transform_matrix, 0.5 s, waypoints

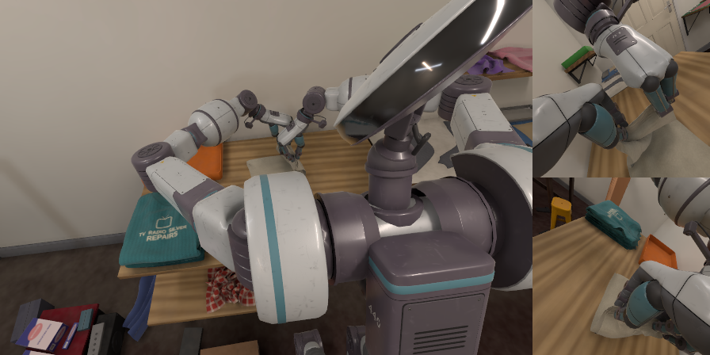R 667 58 917, 1 -15 -99, -1 99 -15, 0, tips 21 44 153, 29 64 154, 8 63 156. L 774 70 921, 1 -22 -98, 1 98 -22, 0, tips 22 -49 153, 30 -66 155, 7 -61 153. Base. Camera -178 213 1660, 71 -3 -71, -11 -99 -6
right matrix: -1.000 -0.005 0.006 0.667 -0.006 0.989 -0.151 0.058 -0.005 -0.151 -0.989 0.917; gripper: 0.000; thumb: 0.021 0.044 0.153; index: 0.029 0.064 0.154; middle: 0.008 0.063 0.156
left matrix: -1.000 0.006 0.011 0.774 0.003 0.975 -0.221 0.070 -0.012 -0.221 -0.975 0.921; gripper: 0.000; thumb: 0.022 -0.049 0.153; index: 0.030 -0.066 0.155; middle: 0.007 -0.061 0.153
base: 0.000 0.000 0.000

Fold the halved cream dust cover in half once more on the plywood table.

right matrix: -1.000 -0.004 0.012 0.665 -0.007 0.978 -0.206 0.115 -0.010 -0.207 -0.978 0.894; thumb: 0.026 0.083 0.136; index: 0.029 0.040 0.142; middle: 0.007 0.048 0.147
left matrix: -1.000 0.004 0.007 0.771 0.002 0.961 -0.276 0.127 -0.008 -0.276 -0.961 0.898; thumb: 0.026 -0.084 0.135; index: 0.028 -0.039 0.142; middle: 0.007 -0.052 0.147
